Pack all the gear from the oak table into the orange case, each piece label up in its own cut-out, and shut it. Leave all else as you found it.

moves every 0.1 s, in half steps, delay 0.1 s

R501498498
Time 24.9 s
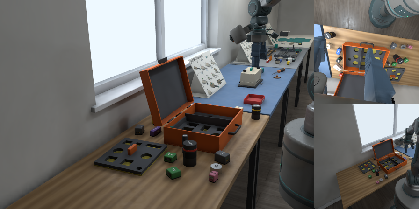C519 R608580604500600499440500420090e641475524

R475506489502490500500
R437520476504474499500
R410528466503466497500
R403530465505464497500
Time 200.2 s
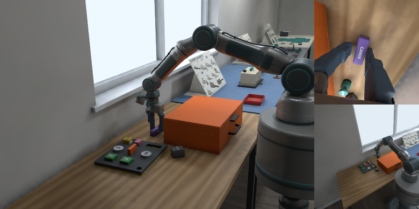C519 R488668633500600500417500556039e552542595

hold
hold
hold
hold
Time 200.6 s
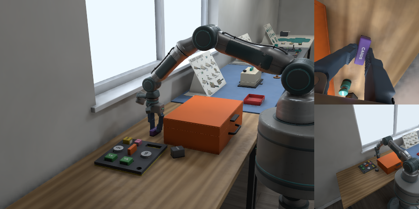C519 R488668633500600500417500556025e552542595

hold
R501470498500486500500
R501444496500474500500
R502438491500468500500
R501450487500464500500
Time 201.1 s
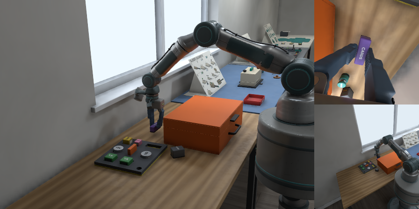C519 R488659632500600500409500542025e554536593

R499458480500462500500
R499462471500462500500
R500466465500462500500
R502470463500462500500
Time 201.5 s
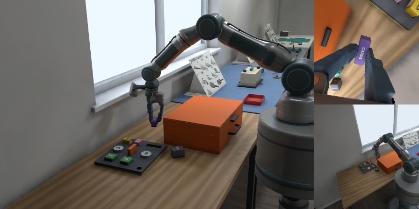C519 R488652627500600501401500514025e555529589

R501476459500462500500
R498482457500462500500
R498486455500464498500
R498488455500464500500
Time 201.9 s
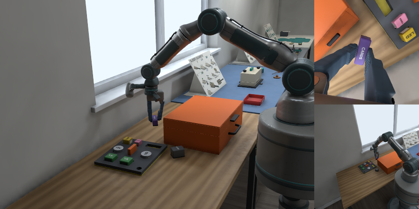C519 R487648617500600501401500485025e555524584

R500492455498462500500
R501494452498462500500
R499496453500462500500
R499496453500462500500
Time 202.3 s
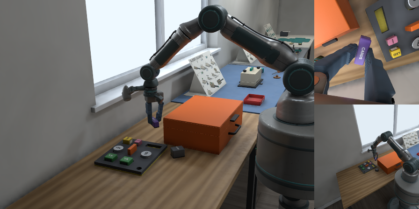C519 R486647607499600500410500456025e555521578

R499498453500464500500
R500498455500464500500
R500500455500462498500
R500500455498462500500
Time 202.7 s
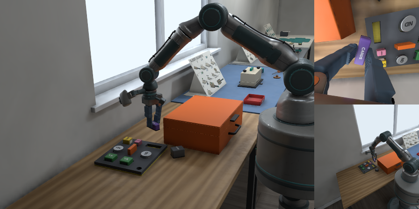C519 R486647597500600501426500433025e554519573

R499500453498464500500
R500500455500464500500
R498506457500462500500
R500512463500464500500
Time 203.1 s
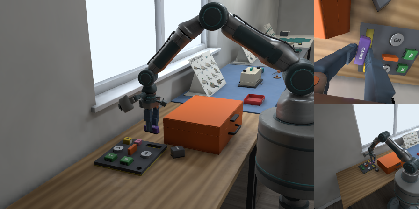C519 R485648587500600500449500414025e553519568

R503508477500478500500
hold
hold
hold
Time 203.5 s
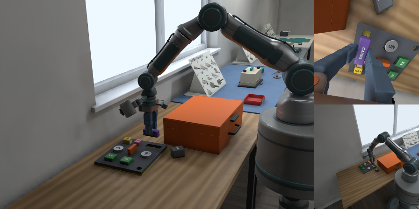C519 R485650584500600500457500410025e552519566

R509532496
R517562494
R513558495
R506534499
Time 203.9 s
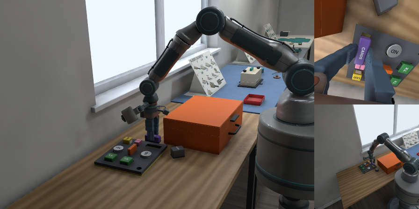C519 R487660583500600500457500410025e549524567

R504522499
R502518501
R502518501
R502518501
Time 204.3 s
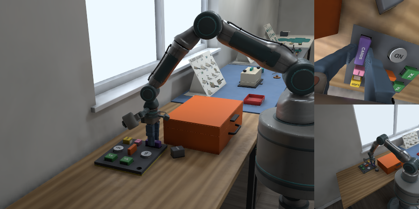C519 R487665583500600500457500410025e547527568

R502510501
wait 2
R504500501500500500510
R504500501500500500508
hold
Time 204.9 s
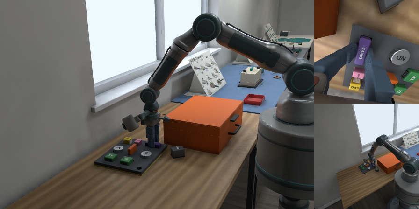C519 R487666583500600500457500410025e547528568

hold
hold
hold
R504492499
R501480498
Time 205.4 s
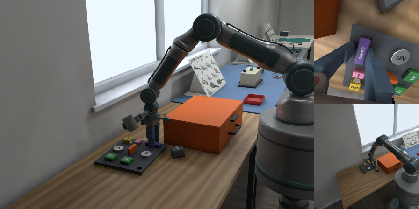C519 R487666583500600500457500410033e547528568

R500454502
R503422512500504500500
R502414536500510500500
R501434567500512500500
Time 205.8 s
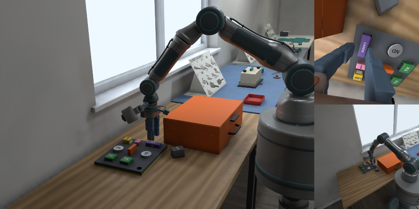C519 R487652586500600500454500411033e552520568

R503464594500510500512
R508484603500510500500
R516494603500512500500
R528496602500512500500
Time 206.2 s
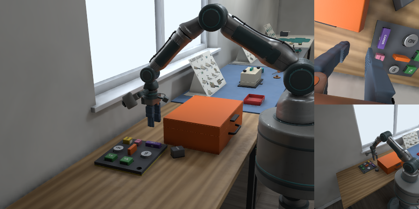C519 R488648608500600500447499415045e555521579

R538498600500510500500
R543496597502510500500
R551498593502512500500
R554498592502512500500
